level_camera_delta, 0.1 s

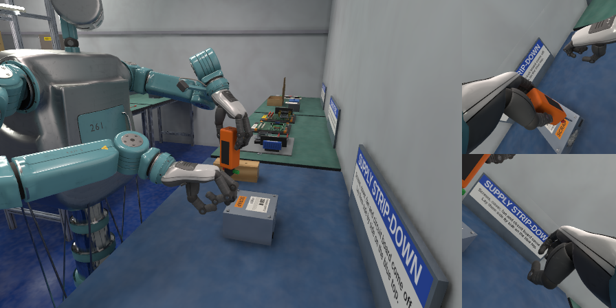R -13 302 507, 49 86 -9, 85 -50 -17, 9, tips 17 30 106, 18 64 108, 6 43 74. L 3 217 704, -1 100 1, -79 -1 61, 35, tips 16 -20 124, 20 -70 125, 4 -70 125. Base. Camera 500, 1 33 94, 100 -2 0

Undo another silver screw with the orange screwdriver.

R500500501500500500501t500500500i500500500m500500500 L499505497499499500485t506449475i500534485m501518493 B500500500
